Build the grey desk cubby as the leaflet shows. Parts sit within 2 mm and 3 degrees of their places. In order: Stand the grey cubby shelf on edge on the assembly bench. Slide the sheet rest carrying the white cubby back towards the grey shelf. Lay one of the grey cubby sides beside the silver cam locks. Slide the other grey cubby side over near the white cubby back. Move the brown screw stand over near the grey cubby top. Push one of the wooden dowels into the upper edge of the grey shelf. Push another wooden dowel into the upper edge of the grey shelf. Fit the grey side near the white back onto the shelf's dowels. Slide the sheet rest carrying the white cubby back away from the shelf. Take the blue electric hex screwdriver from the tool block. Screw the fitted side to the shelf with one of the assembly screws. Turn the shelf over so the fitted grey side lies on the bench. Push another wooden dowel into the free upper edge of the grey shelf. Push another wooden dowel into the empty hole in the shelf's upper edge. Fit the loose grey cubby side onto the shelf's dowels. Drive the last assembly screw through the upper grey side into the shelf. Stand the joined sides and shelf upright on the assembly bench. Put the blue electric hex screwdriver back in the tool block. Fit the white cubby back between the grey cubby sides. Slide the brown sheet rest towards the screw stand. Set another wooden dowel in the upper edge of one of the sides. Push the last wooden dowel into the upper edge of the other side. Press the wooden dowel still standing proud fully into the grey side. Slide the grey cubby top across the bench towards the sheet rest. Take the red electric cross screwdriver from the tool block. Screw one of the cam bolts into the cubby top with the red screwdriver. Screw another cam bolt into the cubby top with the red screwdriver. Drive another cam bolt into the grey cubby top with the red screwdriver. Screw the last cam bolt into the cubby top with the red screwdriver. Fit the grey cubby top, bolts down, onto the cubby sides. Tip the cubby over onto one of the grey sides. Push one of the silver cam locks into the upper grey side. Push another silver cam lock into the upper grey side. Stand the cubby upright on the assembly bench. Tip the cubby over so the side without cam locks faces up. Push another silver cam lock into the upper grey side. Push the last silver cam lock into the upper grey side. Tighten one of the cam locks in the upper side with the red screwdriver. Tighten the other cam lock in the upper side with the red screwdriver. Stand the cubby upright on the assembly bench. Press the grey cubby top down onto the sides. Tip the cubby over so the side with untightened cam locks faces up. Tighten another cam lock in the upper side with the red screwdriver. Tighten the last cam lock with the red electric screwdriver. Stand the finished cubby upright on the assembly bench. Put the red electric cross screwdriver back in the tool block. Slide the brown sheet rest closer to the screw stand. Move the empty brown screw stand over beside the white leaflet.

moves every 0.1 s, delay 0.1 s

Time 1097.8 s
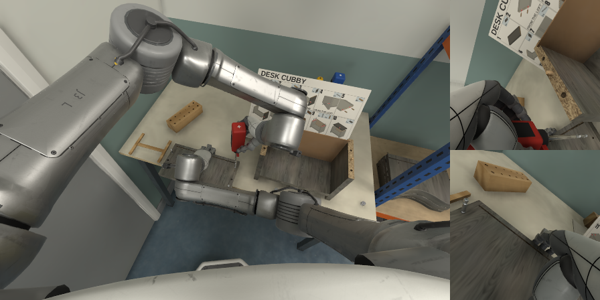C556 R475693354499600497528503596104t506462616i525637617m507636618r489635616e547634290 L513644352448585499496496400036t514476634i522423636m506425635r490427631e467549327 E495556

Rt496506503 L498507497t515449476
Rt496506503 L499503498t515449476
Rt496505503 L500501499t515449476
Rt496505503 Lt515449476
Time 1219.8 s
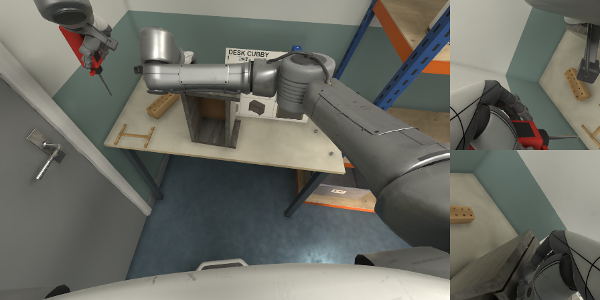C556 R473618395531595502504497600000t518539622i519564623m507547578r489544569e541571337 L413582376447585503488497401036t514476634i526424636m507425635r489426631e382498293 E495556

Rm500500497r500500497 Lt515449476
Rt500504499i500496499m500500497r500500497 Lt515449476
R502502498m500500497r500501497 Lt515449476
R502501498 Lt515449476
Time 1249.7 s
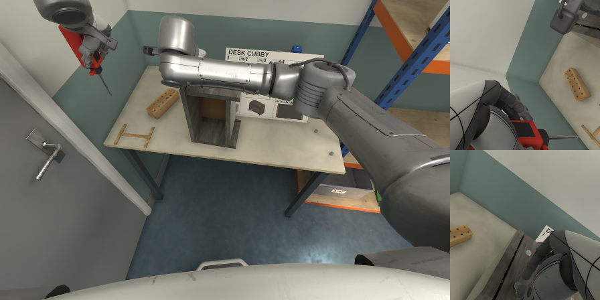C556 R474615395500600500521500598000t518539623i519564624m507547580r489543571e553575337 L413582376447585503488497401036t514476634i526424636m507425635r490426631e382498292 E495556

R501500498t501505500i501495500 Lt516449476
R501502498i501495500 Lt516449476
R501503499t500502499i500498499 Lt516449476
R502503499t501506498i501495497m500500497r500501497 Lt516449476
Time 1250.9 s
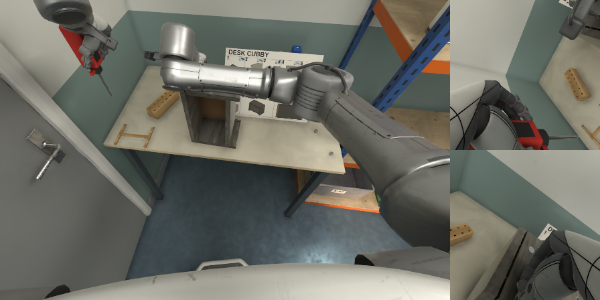C556 R474618395500600501521499598000t519545622i520557623m507547574r489545566e552577337 L413582376447585503488497401036t514476634i526424636m507425635r490426631e382498293 E495556

Rt501505498i500496498m500501498r500500498 Lt516449476
Rm500500497r500501498 Lt516449476
Ri500495498m500500497r500501498 Lt516449476
R502503498i501495499m500500498r500501498 Lt516449476
Rm500501498 Lt516449476
Lt516449476
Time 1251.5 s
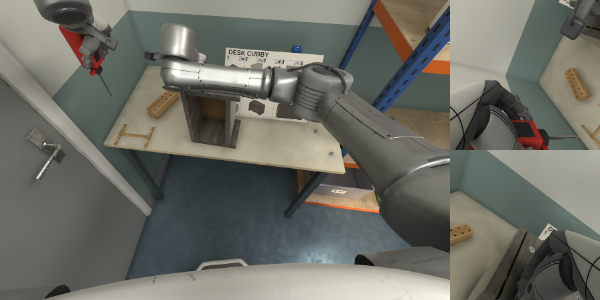C556 R474619395500600501521499598000t519546622i520557622m507548571r489546563e552577337 L413582376447585503488497401036t514476634i526424636m507425635r490426631e382498293 E495556

Lt516449476
R504495498t500503499i500497499m500500501r500500501e501494502 Lt516449476
R507483497t499495500i499504500m500501503r500498504 Lt516449476
R511474497t498487500i498511500m500499507r500497507 Lt516449476
R513472495t498486500i499513500m500499505r500498507 Lt516449476
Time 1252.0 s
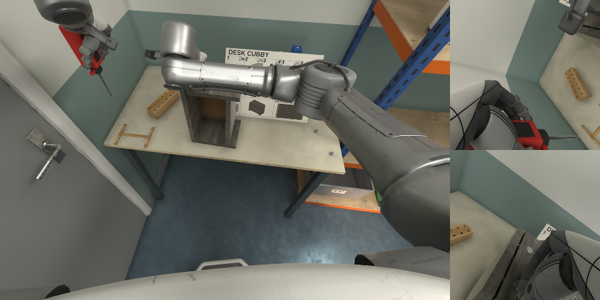C556 R475616395500600500521500598000t519545622i519558623m507548571r489545563e554576337 L413582376447585503488497401036t514476634i526424636m507425635r490426631e383498292 E495556

R511479496i499509501m500500503r500500505 Lt516449476
Rm500500502 Lt516449476
R502497499m500500505 Lt516449476
Rr500500501 Lt516449476
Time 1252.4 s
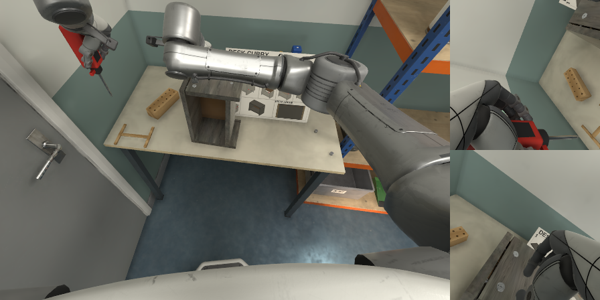C556 R478608394500600501521499598012t517531622i518570624m507548576r489544571e557573338 L413582376447585503488497401036t514476634i526424636m507425635r490426631e382498293 E495556

Lt516449476
Rt500499502i499503502m500500502 Lt516449476
R502499498t498492508i499512509m499500513r500498507 Lt516449476
Rt495477512i501526512m498517538r499503530 Lt516449476
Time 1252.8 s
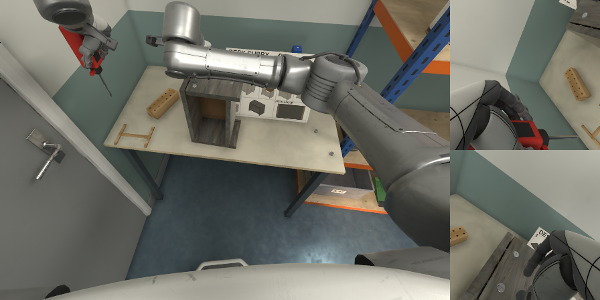C556 R479608394500600500521500598012t516530622i518571624m507547581r489544571e557572338 L413582376447585503488496401036t514476634i526424636m507425635r490426631e382498292 E495556

Rt494468509i505534508m496547550r498527553 Lt516449476
Rt495468503m498561539r497566550 Lt516449476
Ri506515499m501542517r499566528 Lt516449476
Rm503524502r502541506 Lt516449476
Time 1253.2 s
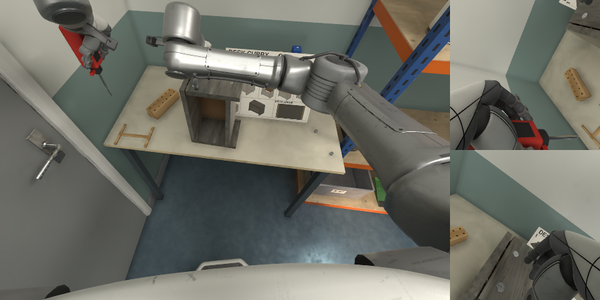C556 R479609394500600500521500598081t510499635i521606636m504588633r487569626e557573338 L413582376447585503488497401036t514476634i526424636m507425635r490426631e382498292 E495556

Rm502510499r502515498 Lt516449476
Rt500501500i501499500m501502499r501502499 Lt516449476
R502498496500498498500t501505501i500495501m500494500r500497499 Lt516449476
R503497494499493495500t501508500i500492500m500489500r500492500 Lt516449476
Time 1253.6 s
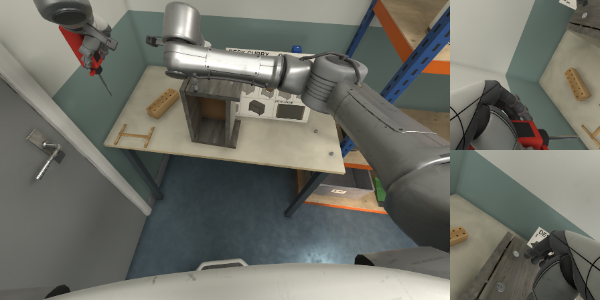C556 R479609394500600500521500598104t509491633i525612635m506611635r489612631e557573338 L413582376447585503488497401036t514476634i526424636m507425635r490426631e382498292 E495556

R504495492498489492500t502510500i500490500m500489500r500490500 Lt516449476
R505495490498486490500t502510500i500490500m500489500r500489500 Lt516449476
R504495489498484489500t502510500i500490500m500489500r500489500 Lt516449476
R504495489498484489500t502511500i500490500m500489500r500489500e502487503 Lt516449476
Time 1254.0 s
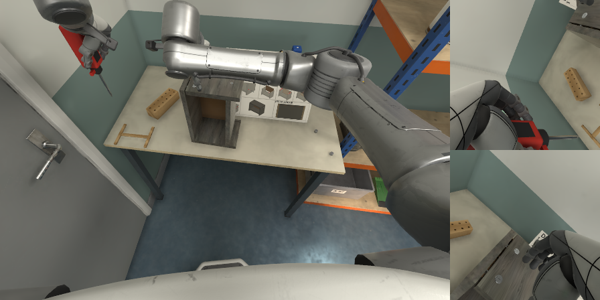C556 R480607391511599499507500600081t511502634i525600635m506598635r489600631e558570339 L413582376447585503488497401036t514476634i526424636m507425635r490426631e382498292 E495556

R505495490498484489500t502511500i500489500m500489500r500489500e503486503 Lt516449476
R505495489497484488500t502511500i500489500m500495500r500489500e501485503 Lt516449476
R505496489497485488500t501504500i500495500m500495500r500495500 Lt516449476
R505496489498485489500t500503500i500496500m500497500r500496500 Lt516449476
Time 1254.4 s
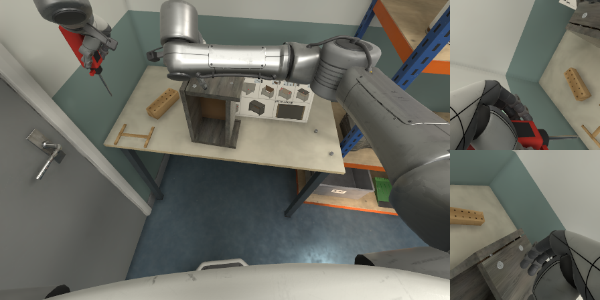C556 R482606388527596501484504599054t513515634i525586636m506585635r489586631e560564340 L413582376447585503488497401036t514476634i526424636m507425635r490426631e382498292 E495556

R505496489498484489500t500503500i500497500 Lt516449476r501509497
R505496489497484489500t500503500 Lt516449476
R504495489497485489500t500500501i500499500 Lt516449476
R504496488497485489500t500501500i500499500m500499500 Lt516449476r500508498
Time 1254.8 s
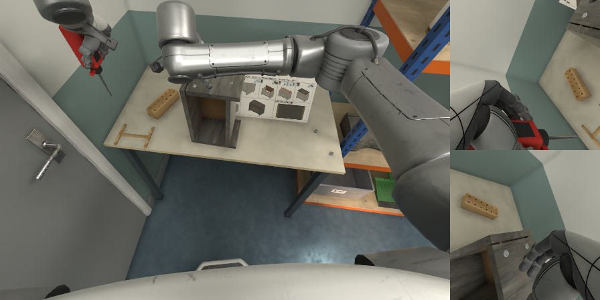C556 R484604384542591506463511592046t513519634i525582636m506582635r489583631e561560341 L413582376447585503488497401036t514476634i526424636m507425635r491426631e382498292 E495556

R505496488498484488500i500500499 Lt516449476
R505496488498484488500i500500499 Lt516449476
R506496489498485488500i500501500 Lt516449476
R505497488497485489500m500501500 Lt516449476
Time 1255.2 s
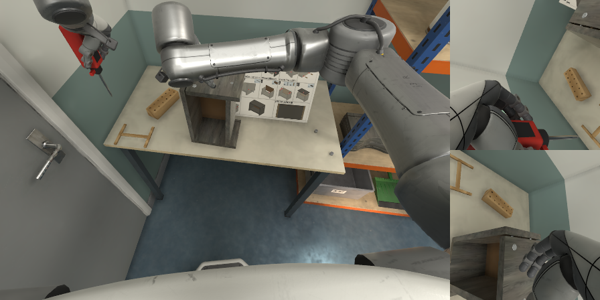C556 R486603380554583514446521582045t514520634i525581635m506581635r489583631e561556341 L413582376447585503488497401036t514476634i526424636m507424635r491426631e382498292 E495556

R505498488497485488500 Lt516449476
R504501488498485487500e495488501 Lt516449476
R503504489498486487500 Lt516449476
R502506488498486487500 Lt516449476
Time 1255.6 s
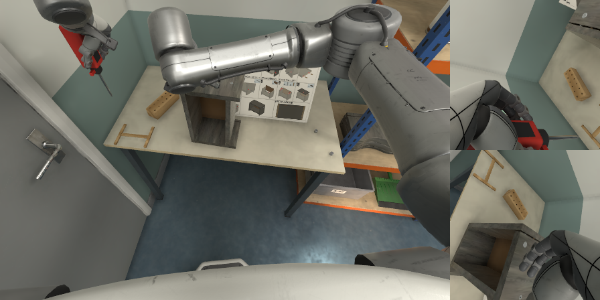C556 R488602376564573525435534568046t514520634i525582635m506582635r489583631e561551342 L413582376447585503488497401036t514476634i526424636m507424635r491426631e382498292 E495556

R502509487498487486500 Lt516449476
R502509488499487485500 Lt516449476
R502509488499487485500 Lt516449476
R502510488499487486500 Lt516449476
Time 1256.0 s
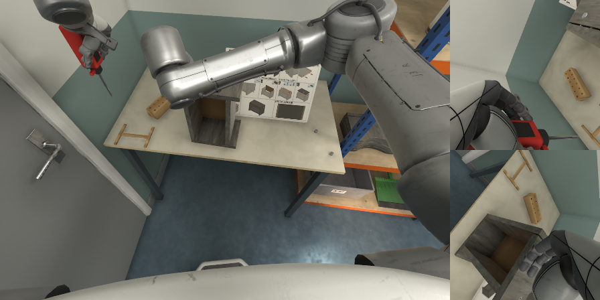C556 R489605372572559537432549554046t514520634i525582635m506582635r489583631e557549342 L413582376447585503488497401036t514476634i526424636m507424635r491426631e382498292 E495556

R502510487499487486500 Lt516449476
R502510488499487486500 Lt516449476
R503509488498488485500 Lt516449476r499508497
R503510488498488485500 Lt516449476
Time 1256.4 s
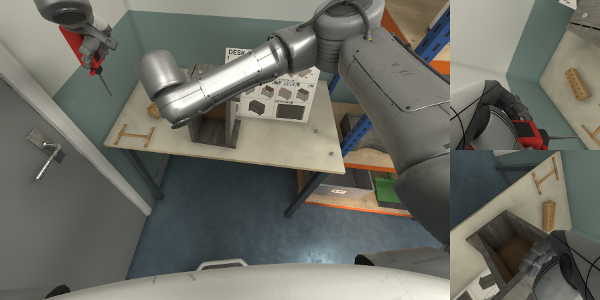C556 R489609368574544550435564540046t514520634i525582635m506582635r489583631e553548342 L413582376447585503488497401036t514476634i526424636m507424635r491426631e382498293 E495556

R502510490499487486500 Lt516449476
R501509492499487486500 Lt516449476
R501508496498487486500 L512497501500500501500t516449476
R501508500498487486500 L527495504499499502500t516449476
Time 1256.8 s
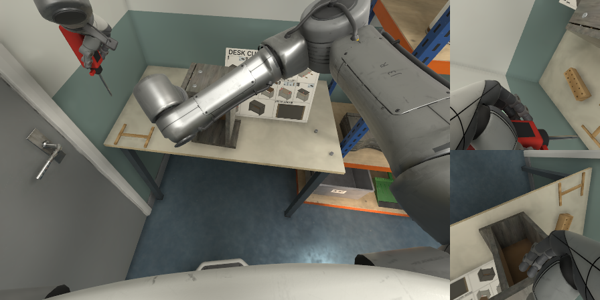C556 R490613365572530563444578528046t514520634i525582635m506582635r489583631e548548341 L413582376447585503488497401036t514476634i526424636m507425635r490426631e382498293 E495556

R500508504498487486500 L543494509t516449476
R500508506498487485500 L553493512498499501500t516449476
R500508507498487486500 L556492513t516449476
R499507507498487486500 L555492513t516449476
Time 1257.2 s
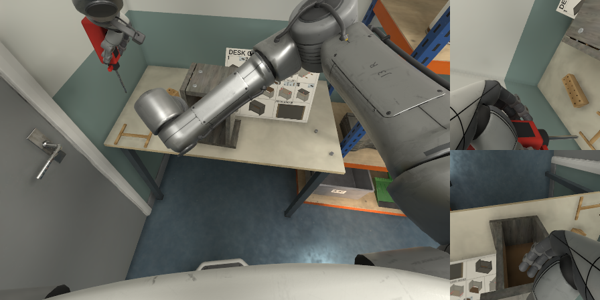C556 R489616367564517575457589516046t514520634i525582635m506582635r489583631e543547341 L427581380446584501490494401036t514476634i526424636m507425635r490426631e394497302 E495556

R498506507498487486500 L554492513501500500500t516449476
R498506507498487486500 L554492513502501500500t516449476e545502522
R499507507498487486500 L554495513t516449476e546505521
R500507508497488486500 L554498514502501499500t516449476e546509520
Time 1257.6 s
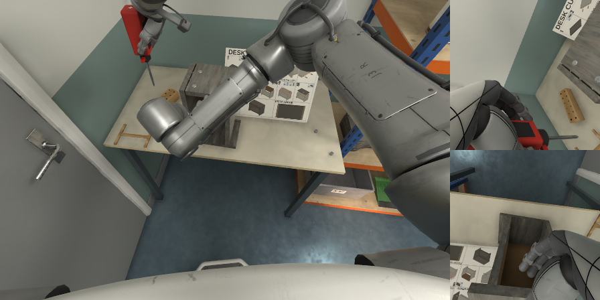C556 R487619371551507586475596507046t514520634i525582635m506582635r489583631e539546340 L449578386446584501490494401036t514476634i526424636m507425635r490426631e411497311 E495556

R500506507498489487500 L550501514502501499500t516449476
R499505506498490488500 L543502512t516449476
R499504504498491491500e494495499 L533503509t516449476
R499502503499493493500e495495499 L524502507502501500500t516449476r500507498
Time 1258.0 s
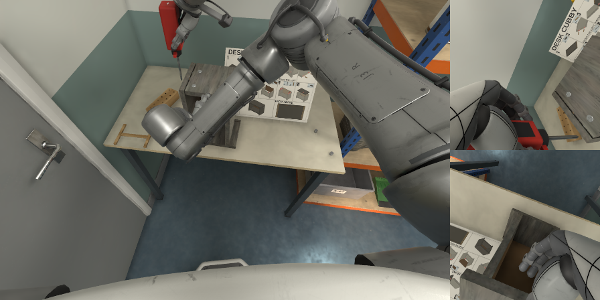C556 R485622375537501593493600502046t514520634i525582635m506582635r489583631e535545339 L469579392446584502489496401036t514476634i526424636m507425635r490426631e428500318 E495556

R500500501500496496500 L515500504t516449476
R500500499 L507499500t516449476
Lt516449476i496532488
Lt516449476
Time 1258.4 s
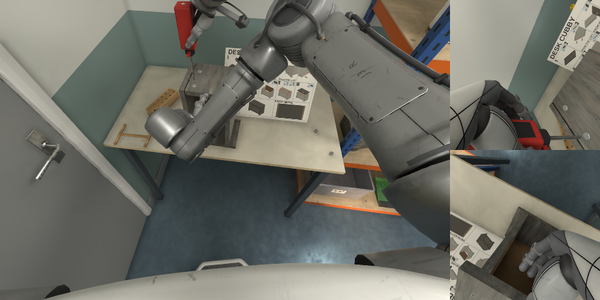C556 R485622376531500595500600500046t514520634i525582635m506582635r489583631e533544338 L476580395446584504489497401035t514476634i526424636m507424635r490425631e434502320 E495556

Lt516449476
Lt516449476i497531488
Lt516449476
R500499499 Lt516449476
Lt516449476
Lt516449476
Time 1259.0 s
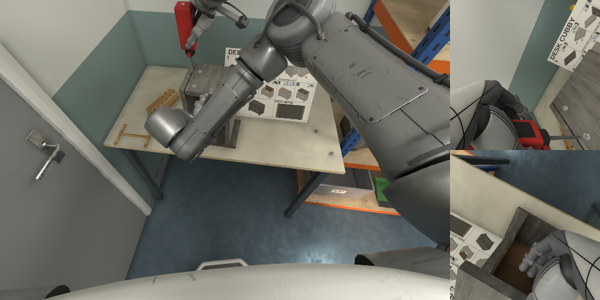C556 R485622376531500595500600500046t514520634i525582635m506582635r489583631e533544338 L476580395446584504488498401035t514476634i525424636m507424635r490425631e434502320 E495556

R500499498 Lt516449476
Lt516449476
R501499501 Lt516449476
R505499512 Lt516449476
R509499522500500499500 Lt516449476
R511499528 Lt516449476
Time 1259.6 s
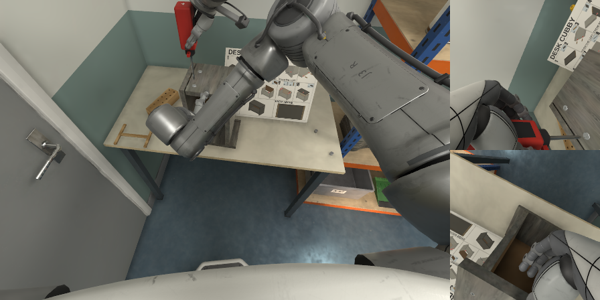C556 R486622380531500595500600500046t514520634i525582635m506582635r489583631e534544339 L476580395446584504488498401035t514476634i525424636m507424635r490425631e434502320 E495556

R511499528 Lt516449476
R509499523 Lt516449476
R507499517 Lt516449476
R505498513 Lt516449476
